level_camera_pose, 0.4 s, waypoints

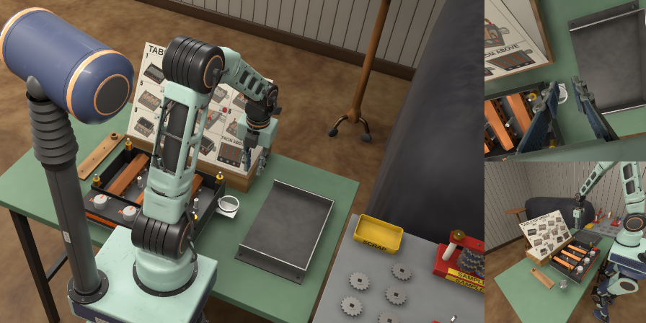R 114 1069 1074, 3 100 8, 92 0 -39, 26. Base. Camera 1241, 5 70 71, 100 -8 0
R528767519503600508592500461026 B500500500

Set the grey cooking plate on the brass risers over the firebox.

R561771502502600503592499461026
